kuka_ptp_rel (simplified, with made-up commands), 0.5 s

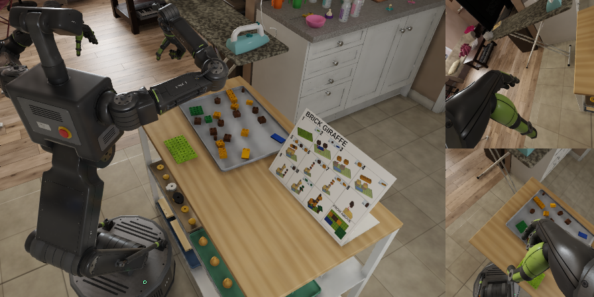R joints 96 40 -69 101 -92 99 -86, 474 -120 341, -26 44 -86, 82 -37 -43, 39, tips 15 7 121, 16 78 110, 6 44 74, -10 40 66, -21 39 60. L joints 74 59 -42 122 69 -103 50, 445 259 335, 0 0 -100, -100 0 0, 96, tips 15 12 123, 21 -106 124, 4 -106 125, -13 -107 122, -28 -104 102. Torso joints 442. Base. Camera -666 -820 1070, 68 27 -69, 36 -93 0

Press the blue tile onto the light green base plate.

R: PTP_REL {A1 -14.68, A2 12.90, A3 6.63, A4 -8.30, A5 17.73, A6 -11.35, A7 25.75}
R: GRIP(25.4)
R: SET_thumb({thumb_x 1.0, thumb_y 5.7, thumb_z -7.1})
R: SET_index({index_x -0.1, index_y -1.0, index_z 0.1})
R: SET_middle({middle_x 0.9, middle_y 0.0, middle_z -0.4})
R: SET_ring({ring_x -1.1, ring_y -0.1, ring_z -0.5})
R: SET_little({little_x -0.5, little_y 1.0, little_z -0.3})
